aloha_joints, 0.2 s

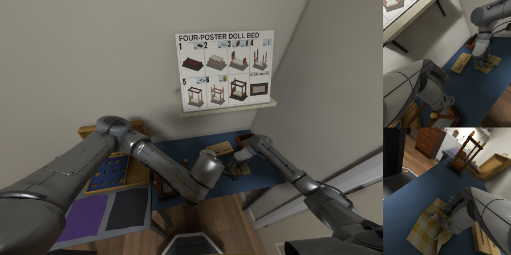R joints 18 40 -23 85 79 -80 -80, 526 -326 15, 0 -1 -100, -10 100 -1, 10, tips 17 38 133, 25 63 134, 7 65 134, -11 45 67. L joints 71 17 -96 129 27 -101 116, 415 -104 232, 0 0 -100, -98 20 0, 32, tips 15 -27 134, 25 -75 135, 7 -75 135, -11 -43 72. Torso joints 863. Base. Head -4 45. Camera 136 -8 784, 70 -5 -71, -7 -100 0
[1.237, 0.302, -1.680, 2.256, 0.476, -1.764, 2.027, 0.31, 0.015, -0.027, 0.134, 0.025, -0.075, 0.135, 0.007, -0.075, 0.135, -0.011, -0.043, 0.072, 0.314, 0.697, -0.404, 1.483, 1.386, -1.394, -1.400, 0.10, 0.017, 0.038, 0.133, 0.025, 0.063, 0.134, 0.007, 0.065, 0.134, -0.011, 0.045, 0.067, 0.863, 0.000, 0.000, 0.000, -0.069, 0.785]

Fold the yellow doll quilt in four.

[1.237, 0.303, -1.680, 2.255, 0.476, -1.763, 2.026, 0.31, 0.015, -0.027, 0.134, 0.025, -0.074, 0.135, 0.007, -0.075, 0.135, -0.011, -0.043, 0.071, 0.312, 0.693, -0.409, 1.482, 1.380, -1.389, -1.399, 0.24, 0.015, 0.029, 0.135, 0.026, 0.071, 0.136, 0.007, 0.071, 0.136, -0.011, 0.043, 0.071, 0.862, 0.000, 0.000, 0.000, -0.069, 0.784]
